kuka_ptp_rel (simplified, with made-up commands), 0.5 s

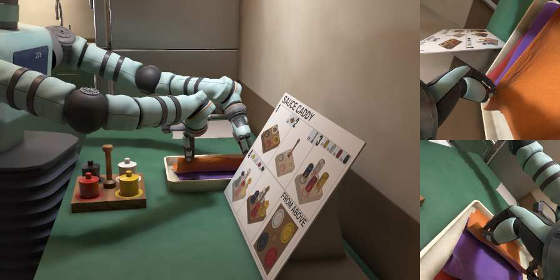R joints 80 27 -68 65 132 -72 -42, 532 37 60, -2 8 -100, -22 97 8, 0, tips 14 36 103, 18 47 105, 3 44 104. L joints 71 27 -43 51 93 -61 -35, 691 82 59, 27 3 -96, -36 93 -7, 0, tips 15 -41 102, 18 -53 104, 3 -43 105. Torso joints 219. Base. Camera 733 -1150 483, -11 95 -29, 99 12 1

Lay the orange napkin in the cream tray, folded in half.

R: PTP_REL {A1 -2.80, A2 1.91, A3 1.34, A4 -1.35, A5 0.77, A6 -1.81, A7 -3.83}
L: PTP_REL {A1 2.91, A2 -7.07, A3 0.24, A4 -11.04, A5 -0.74, A6 3.32, A7 -5.62}
